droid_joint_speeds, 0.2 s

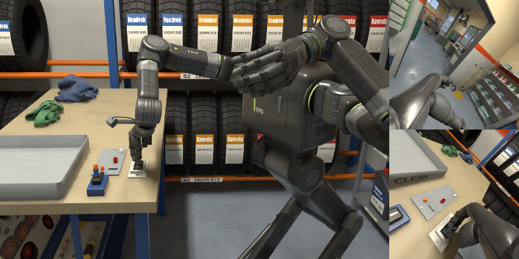R joints 110 23 -120 95 96 -103 166, 456 -192 55, 0 -1 -100, -17 -99 1, 6, tips 15 35 124, 24 54 125, 6 59 125, -10 43 56, -22 42 51. L joints 89 67 -32 135 -121 95 -45, 423 266 436, 77 -56 -29, -58 -82 4, 96, tips 15 12 123, 21 -106 124, 4 -106 125, -13 -107 122, -28 -104 102. Torso joints 285. Base. Camera 857 812 580, -49 -79 -37, -85 52 1

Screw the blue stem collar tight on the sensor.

[0.12, 0.11, -0.06, 0.42, -0.43, 0.20, -0.52, 0.92, -0.004, -0.028, 0.006, 0.005, 0.015, 0.005, 0.000, 0.019, 0.005, 0.000, 0.000, 0.000, 0.000, 0.000, 0.000, 0.00, 0.00, 0.00, 0.00, 0.01, 0.00, 0.00, 0.00, 0.000, 0.000, 0.000, 0.000, 0.000, 0.000, 0.000, 0.000, 0.000, 0.000, 0.000, 0.000, 0.000, 0.000, 0.000, -0.001, 0.000, 0.000, 0.00]
